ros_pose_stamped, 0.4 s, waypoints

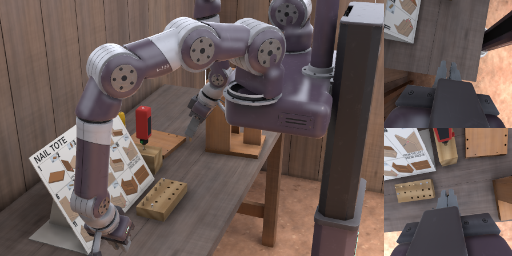R 351 -179 934, 43 1 -90, 1 -100 -1, 6. L 314 369 889, 1 -52 -85, -100 0 -1, 13. Base. Camera -205 1259 1663, 33 -85 -42, -93 -36 0
right_pose: {position: {x: 0.3514, y: -0.1791, z: 0.9338}, orientation: {x: -0.975, y: -0.004, z: -0.222, w: 0.005}}
right_gripper: {position: 0.0062}
left_pose: {position: {x: 0.3144, y: 0.3695, z: 0.8890}, orientation: {x: 0.679, y: -0.682, z: 0.196, w: 0.187}}
left_gripper: {position: 0.0125}
base: {forward: 0.0000, left: 0.0000, turn_left: 0.000}

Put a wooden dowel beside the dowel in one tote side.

right_pose: {position: {x: 0.3183, y: -0.3008, z: 1.0375}, orientation: {x: -0.975, y: -0.021, z: -0.220, w: 0.007}}
right_gripper: {position: 0.0000}
left_pose: {position: {x: 0.3143, y: 0.3697, z: 0.8890}, orientation: {x: 0.680, y: -0.682, z: 0.196, w: 0.186}}
base: {forward: -0.0001, left: -0.0001, turn_left: 0.000}
